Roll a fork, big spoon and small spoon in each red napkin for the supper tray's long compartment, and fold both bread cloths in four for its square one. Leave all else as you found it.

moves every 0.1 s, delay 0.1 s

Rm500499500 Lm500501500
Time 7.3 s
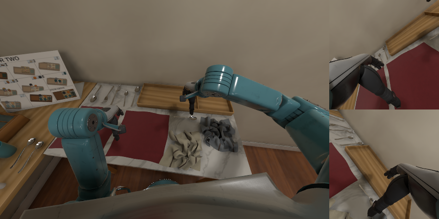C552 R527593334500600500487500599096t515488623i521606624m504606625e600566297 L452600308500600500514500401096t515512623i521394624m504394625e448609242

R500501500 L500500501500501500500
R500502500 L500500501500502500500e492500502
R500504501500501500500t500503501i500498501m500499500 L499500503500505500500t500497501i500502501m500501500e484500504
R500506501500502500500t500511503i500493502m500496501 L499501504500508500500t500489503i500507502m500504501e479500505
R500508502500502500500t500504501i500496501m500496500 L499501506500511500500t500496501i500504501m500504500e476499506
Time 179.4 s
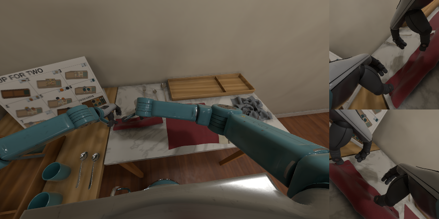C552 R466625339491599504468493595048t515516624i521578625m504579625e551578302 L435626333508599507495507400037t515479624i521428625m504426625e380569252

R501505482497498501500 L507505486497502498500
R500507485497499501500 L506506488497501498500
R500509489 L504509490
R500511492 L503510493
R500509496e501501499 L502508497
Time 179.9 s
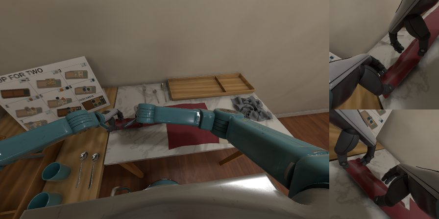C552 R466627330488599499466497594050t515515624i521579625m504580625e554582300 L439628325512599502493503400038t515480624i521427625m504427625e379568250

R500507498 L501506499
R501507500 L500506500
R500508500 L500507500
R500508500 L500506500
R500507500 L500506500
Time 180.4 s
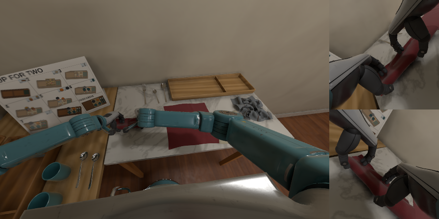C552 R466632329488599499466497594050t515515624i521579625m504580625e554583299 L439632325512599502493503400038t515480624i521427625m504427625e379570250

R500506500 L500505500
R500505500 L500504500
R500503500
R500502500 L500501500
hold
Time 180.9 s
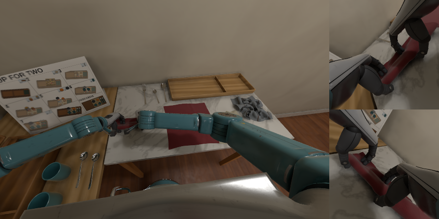C552 R466635329488599499466497594050t515515624i521579625m504580625e553584298 L439635325512599502493503400038t515480624i521427625m504427625e380571250

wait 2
Rt500502500i500498500m500497500 Lt500497500i500502500m500502500
Rt501504500i500497500m500499500 Lt500496500i500503500m500501500
Rt500502500i500498500m500498500 Lt500498500i500502500m500502500
Rt500504500i500497500 Lt500496500i500503500
Rt501509499i500494499m500497499 Lt500498500m500502500
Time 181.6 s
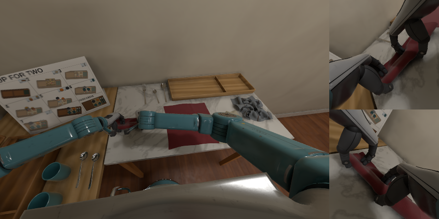C552 R466635329488599499466497594045t515517624i521577625m504578625e553584298 L439635325512599502493503400033t515477624i521429625m504428625e380571250

Rt500502500i500497500m500496500 Lt500497500i500503500m500501500
Rt500503500i500497500m500498500 Lt500491498i500506498m500503499
Rt500508499i500494499m500496500 Lt501486497i500509498m500505499
Rt501514497i500490498m500495499 Li500508498
Rt501513497i500491498m500494499 Lt501491498i500507499m500504500
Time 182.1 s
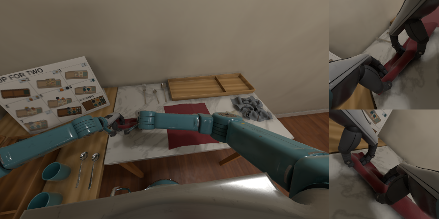C552 R466635329488599499466497594035t515523624i521571625m504574625e553584298 L439635325512599502493503400019t516468623i521436624m504432624e380571250

Rt501510498i500492499m500495499 Lt500494498i500505499m500504500
Rm500496500 L500501499t500494498i500505499
Rt500504500i500495500m500498501 Lt500494498i500506499m500504499
Rt500500501i500498500 Lt500496499i500504499
Rt500501500i500497499m500499500 Lt500499500
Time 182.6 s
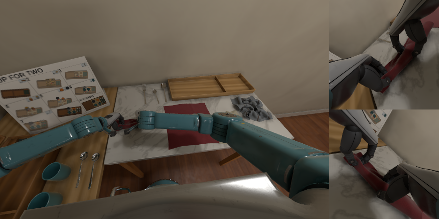C552 R466635329488599499466497594020t516532623i521566625m504568624e553584298 L439634325512599502493503400005t516460621i521442623m504438624e380571250

Rt500502500m500498500 Lt499503502i500499501m500499501
Ri500497500 Lm500499501
Li500500501m500500501
Rt500503500i500497500 Lt500499500i500502500m500502500
Rt501506499i500495499m500498500 Lt500497499i500504499
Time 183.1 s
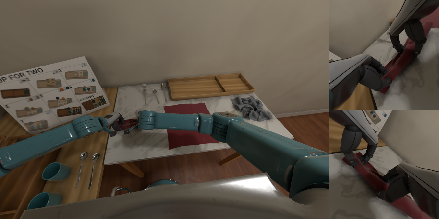C552 R466635329488599499466497594020t515531623i521565625m504566625e553584298 L439634325512599502493503400007t516462623i521441625m504438624e380571250

Rt500504499i500496499 Lt500495499i500505499m500503500
Rt501506499i499495499m500497500 Lt500495498
Rt501508498i499494498m500497499 Lt500494498i499505498m500503499
Rt501510497i499493498m500497499 Lt500492498i499506498m500503499
Rt501511497i500491498m500496499 Lm500503499
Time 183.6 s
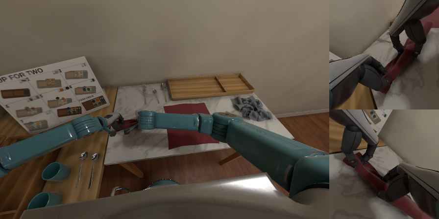C552 R466635329488599499466497594018t515531624i521564625m504565625e553584298 L439634325512599502493503400003t516460622i521444624m504441625e380571250

Rt501513497i500491498 Lt501491497i500507498m500503499
Rt501511497i500491498m500497499 Lt501491496i500508497m500503499
R499501500499500500500t502511497m500496499 Lt501490496m500503499
Ri500493498m500496499
R500501501t501510497i500493498m500496499
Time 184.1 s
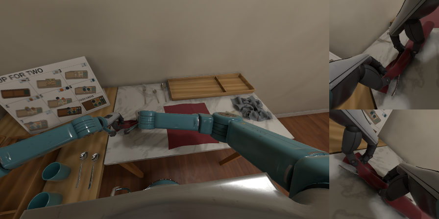C552 R466635329488599499466497594009t515537623i521559624m504562624e553584298 L439634325512599502493503400001t516459622i521444624m504443624e380571250

Rm500496499
Rm500496499
Rt501511497i499494498m500496499
Ri499494498m500496499
Ri499493498
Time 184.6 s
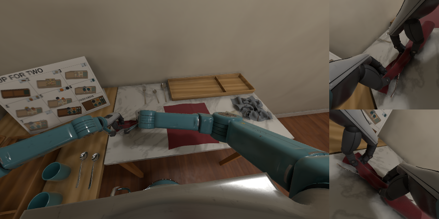C552 R466635329488599498466498594005t515538623i521557624m504560624e553584298 L439634325512599502493503400001t516459622i521444624m504443624e380571250

Ri500493498m500497500
Rt502510497
Rt502511496i500492497m500497499
Rm500497499
hold
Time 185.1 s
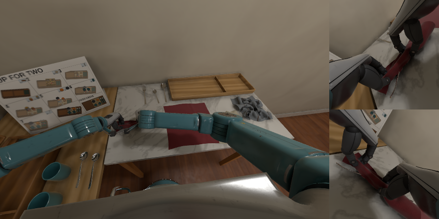C552 R466634329488599498466498594004t515539623i521556624m504558624e553584298 L439634325512599502493503400000t516459622i521444624m504443624e380571250

hold
hold
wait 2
L499502500
L499501501t500491497
Lt500495498i499504498m500500501
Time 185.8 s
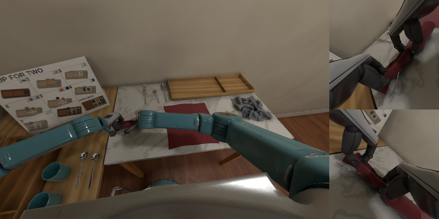C552 R466634329488599498466498594003t515539623i521556624m504558624e553584298 L439634325512599502493503400000t516459622i521444624m504443624e380571250

L500501501t499503501i500499500m500497501
L500499502t499513502i500491501m500491501
L499497502t499510502i500494501m500495501
L499494502t499513502i500490501m500492501
R500501500 L499490501t500504500i500497500m500498500
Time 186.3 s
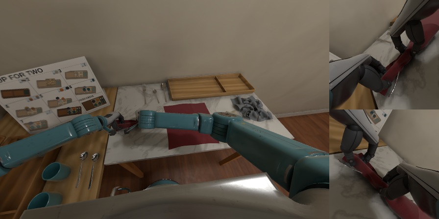C552 R466635329488599498466498594002t514540623i521556624m504557624e553584298 L439633325512599502493503400017t515469624i521437625m504437625e380571250

Rt502506498i499496499m500499500 L498486500t500506500i500495500m500494500
Rt502502500i500498500m500501501 L498484500i500497500
L497484499
Rt502504499i500496499m500499500 L497485499m500499500
Rt502507498i499495498m500498499 L498488500
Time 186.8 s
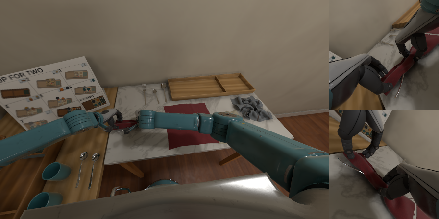C552 R466635329488599498466498594003t514539623i521556625m504558625e553584298 L438626325512599502493503400030t515475624i521431625m504431625e378567250

L499493500
Rt502508497i499494498 L500497500
Rt502509497m501498499
Rt502510497i500493498
Rt502511496i500492497m500497499
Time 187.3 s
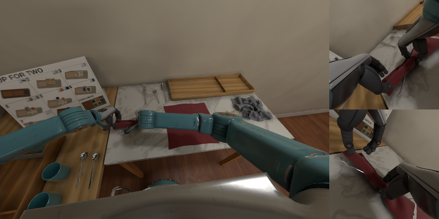C552 R466635329488599498466498594002t514539623i521556624m504557624e553584298 L438623325512599502493503400030t515476624i521431625m504431625e377566250

Rt502512496
Ri499492497
Rt503507498i499495499m500498500
Rt503503499i499498499m501500500
Ri500497499
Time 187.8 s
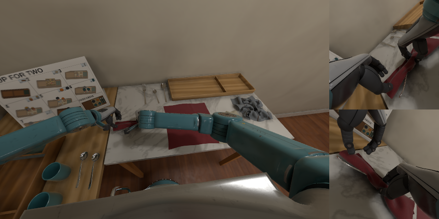C552 R466635329488599498466498594001t513540623i521555625m504556625e553584298 L438623325512599502493503400030t515476624i521431625m504431625e377566250

Rt503505499i500496499m500499500
Rt502504499i500497499
hold
Rt502502500i500499500m500501500
Rt501497500i500503500m500504500
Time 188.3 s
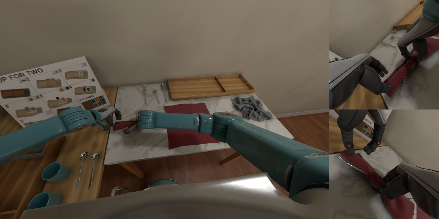C552 R466635329488599498466498594002t514539624i521555625m504556625e553584298 L438623325512599502493503400030t515476624i521431625m504431625e377566250

Rt501493501i500507501m500506501
Rt501493501
Ri500506501
Rt500498500i500504500m500501500
hold
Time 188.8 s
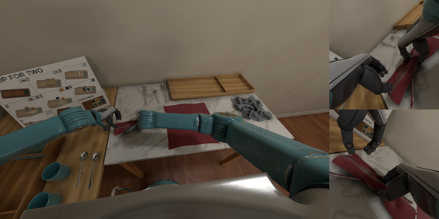C552 R466635329488599498466498594016t515531625i521562626m504562626e553584298 L438623325512599502493503400030t515476624i521431625m504431625e377566250

Rt500499500m500501500
Rt500498500m500502500
hold
Rt500497500i500502500m500504500
Rm500503500
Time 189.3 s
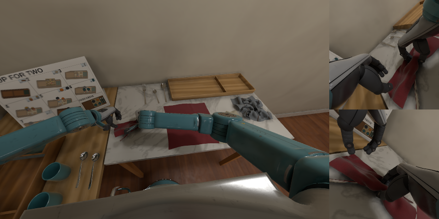C552 R466635329488599498466498594020t515529625i521564625m504564625e553584298 L438623325512599502493503400030t515476624i521431625m504431625e377566250

hold
Rt500499500i500501500m500501500
Rt500498500i500502500m500502500
hold
hold
Rt500498500i500501500m500501500
Rt500497500i500503500m500503500
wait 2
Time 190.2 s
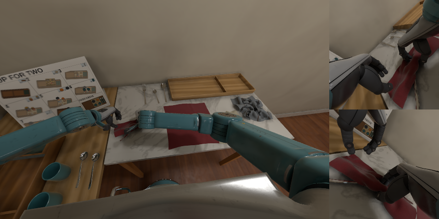C552 R466635329488599498466498594030t515524625i521570625m504570625e553584298 L438623325512599502493503400030t515476624i521431625m504431625e377566250

hold
Rt501496500i500503500m500503500
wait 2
Rt500499500
hold
Rt500499500i500501500m500502500
Rt500497500i500503500m500503500
Rm500503500
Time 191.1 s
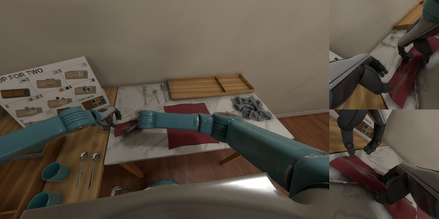C552 R466635329488599498466498594039t515520625i521574625m504574625e553584298 L438623325512599502493503400030t515476624i521431625m504431625e377566250

hold
R500499500
R500497500t500497500i500503500m500503500
R501494500
R502489500
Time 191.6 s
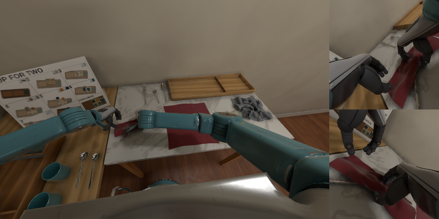C552 R466634329488599498466498594047t515516625i522578625m504578626e553584298 L438623325512599502493503400030t515476624i521431625m504431625e377566250

R503485501
R505483501
R505483501
R505484500
R504487500
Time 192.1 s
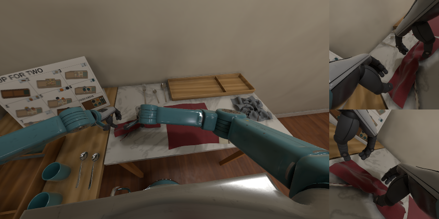C552 R468626330488599498466497594050t515515625i522579625m504579626e556582300 L438623325512599502493503400030t515476624i521431625m504431625e377566250

R502493500
hold
R500500500
hold
Ri500499500m500499500
R501500501 L500500500499500500500
R503500502499500499500t500502500i500498500m500497500e502495503 L499500500498500500500t500499500
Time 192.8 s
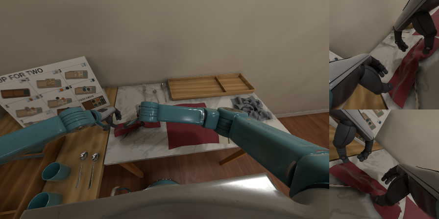C552 R469623330488599498466498594049t515515625i522579625m504579626e557581301 L438623325512599501493502400030t515476624i521431625m504431625e377566250

R506499505497501498500t500505500i499498500m500499500 L498500501496499501500t501495499i500503499m500501499
R508499506495502498500t500502500m500498500 L498501502495498501500t500498500i500502500m500502500
R511499507493503497500t500502500i500498500 L497501502493497502500t500497500i500502500m500501500
R513499509493503496500t501510498i500493499m500495499 L497500501492497502500t501491498i500506499m500503499
R513499509493503496500t500504500i500496500m500496500 L497500502492497502500t500501500i500499500m500500501
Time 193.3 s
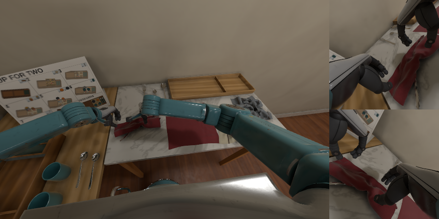C552 R474623333493599489470508595041t515519624i521575625m504576625e558578303 L436623325510599491497492400023t515471624i521434625m504432625e379565254

R513499509492503496500t500504500i500497500m500498500 L497501502492497502500t500494499i500504499m500503500
R513499509492503496500t500510498i500493499m500495499 L496501502492497502500t499503501i500499501m500500501
R513499509493503496500t500502500i500497500m500496500 L496501502492497502500t500499500m500501499
R513501509493504496500t500502500i500496500m500495500 L496501502492496502500t501492498i500505499m500504499
R512504509492504496500t499500501i500498501m500496501 L497503501491496502500t500499501i500503500m500504500
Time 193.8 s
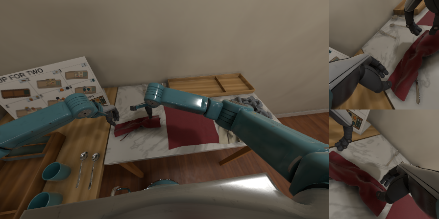C552 R481623337499597476477523595027t516527624i521568625m504569625e558575305 L434624326508597477504477403017t515468623i521436625m504435625e381565259

R511507509492504495500i500497500m500495500 L498506500491496502500t500496499i500504499m500502500
R509510509492503495500t500503500i500496500m500495500 L498508500491497502500t499504502i500499501m500500501
R508511508493503496500t500504500i500495500m500495500 L498509500492497503500t499500500i500501500m500501500
R506511506494503496500m500496500 L499509500493497502500t500494498i500504499m500503499
R505509505495503497500t500503500i500497500 L499507500494497502500t500499500i500501500m500501500
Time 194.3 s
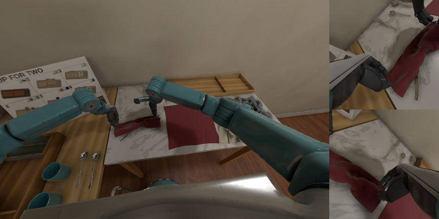C552 R486627341504593464484537592018t515530624i521563625m504563625e555574305 L433627325506593464510464407014t515467624i521439625m504437625e385566264

R502506503497502498500t500505499i500496499m500497499 L499505500t501495499i500503499m500501499
R501506501t500500501i500499500m500499500 L500506500t500504502i500498501m500500501
R501508500500500500500t500503499i500498499m500499499 L500508500499500500500e501500502
R501509500t500499500i500501500m500501500 L500508500
R500507501 L500506502t500502500
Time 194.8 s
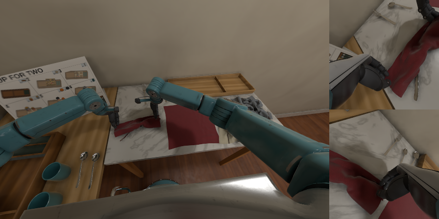C552 R487631341506591460487541590011t515534624i521559625m504560625e553574305 L433631325506591459513459410012t515466625i521440625m504439625e387567266

R499505500t500499501m500501501 L500505502501500500500
R499504499t500501500 L499504503502500500500
R500503500501500500500t501507498i500497499m500498499 L499503505503500500500
R500502502502500500500t501510497i500494498m500496498 L499502507503500501500t500502500i500498500m500499500
R500501503503500500500t500506498i500496499m500498499 L499501507504500501500
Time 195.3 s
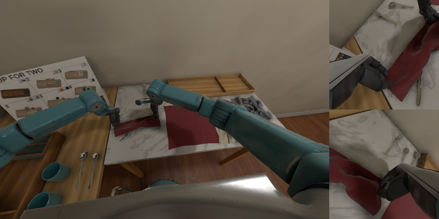C552 R487633342505592461487540591008t516537623i521559624m504560625e553575304 L433633327506592462513462409013t515467624i521439625m504439625e387568266

R500501503504500501500t499496501i500503501m500502501 L499501507506500501500t500502500i500498500m500498500
R500500503506500501500t499489502i500508502m500506501 L499500506507500501500t500502500i500498500m500497500
R500500503507500501500m500505501 L499500505507500501500t500502500i500498500
R500500503507500501500t500492502i500506501m500505501 L500500505507500500500t500503500i500497500m500497500
R499500503507500501500i500503500m500502500e505499501 L500501506507500500500
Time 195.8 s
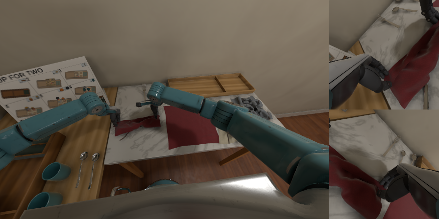C552 R487633344504595470487531594017t515531624i521563625m504563625e554576304 L432633331504596472513472405019t515470624i521436625m504436625e387568265

R499500503507500501500t500495500i500504500m500504500 L499501506508500501500t500504500i500496500m500497500
R500501504507500501500t500499500i500501500m500501500 L499501505508500501500t500502500i500498500m500498500
R500501503507500501500t500496500i500504500m500504500 L499501504507500501500t500503500i500496500m500496500
R499501502508500501500t500498500i500502500m500502500 L499501504507500501500i500498500m500498500
R499501501509500501500t500496500i500504500m500505500 L500501504507500501500t500504500i500496500m500496500
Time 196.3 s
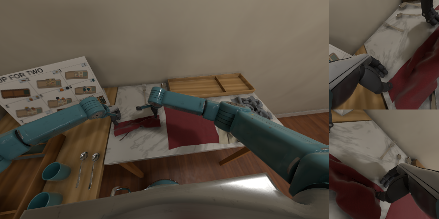C552 R486634346502598482486518597027t515526625i521568625m504568625e557577304 L432634334502599485514485402028t515474624i521432625m504431625e386570263

R500501501509500501500i500503500m500503500 L500501503507500501500
R500501501506500501500 L500500502m500498500
L500500501
R500500500501500500500
hold
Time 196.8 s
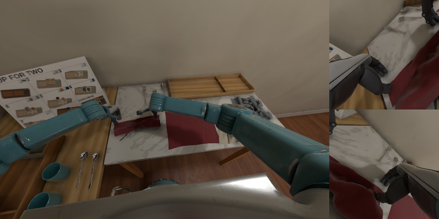C552 R486634347501600493486507599033t515523625i521571625m504571625e559578302 L432634335501600493514493401034t514477624i521429625m504429625e386571261

hold
hold
R500498500 L500498500501500500500i500501500
R500496500 L501496499t501499500m500501500
R500491499501500500500 L501493497502500500500t501496500i500502500m500502500
R501487497 L502491495503500501500t500498500
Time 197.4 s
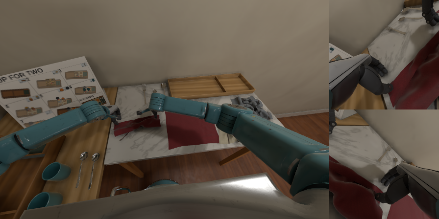C552 R486633347501600493486507599033t515523625i521571625m504571625e559578303 L432634335501600494514494401034t515477624i521429625m504429625e385571260

R502485494501500500500 L504492491503500501500t500494499i500504499m500502499
R502484492502500500500 L505493489503500500500t500499500i500502500m500502500
R503484490502500500500 L505496488502500500500t500497500i500502500
R503485488502500500500 L505500488501500500500t500502501i500500501
R503487488502500500500 L505503489501500500500e498500497
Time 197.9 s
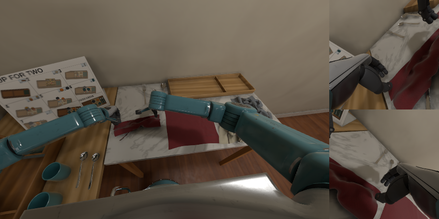C552 R487626343501600496486504599033t515523625i521571625m504571625e562577303 L434630331500600499514499401026t515473624i521432625m504432625e383570257

R503490489502500500500 L505504490
R502494491e504498501 L503504493
R501497494501500500500e503498501 L502504495
Re501499501 L501506498
R500500499 L500507499
